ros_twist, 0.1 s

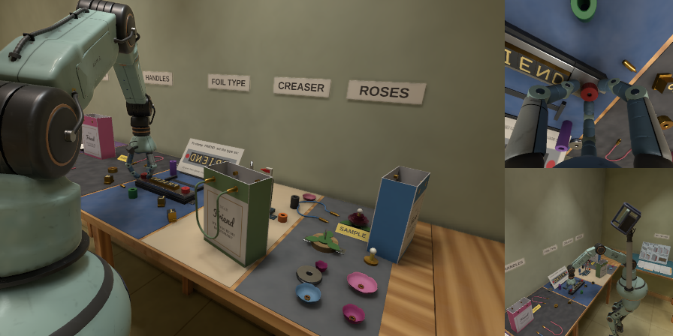R 448 397 47, 0 0 -100, 3 100 0, 32, tips 0 -24 146, 21 12 146, -21 12 146. Base. Camera -151 -429 396, 82 49 -31, 53 -85 5

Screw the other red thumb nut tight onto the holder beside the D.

twist: {linear: {x: 0.000, y: 0.000, z: 0.000}, angular: {x: 0.00, y: 0.01, z: 1.95}}
gripper: {position: 0.032}
thumb: {thumb_x: 0.000, thumb_y: 0.000, thumb_z: 0.000}
index: {index_x: 0.000, index_y: 0.000, index_z: 0.000}
middle: {middle_x: 0.000, middle_y: 0.000, middle_z: 0.000}
cmd_vel: {linear: {x: 0.000, y: 0.000}, angular: {z: 0.00}}
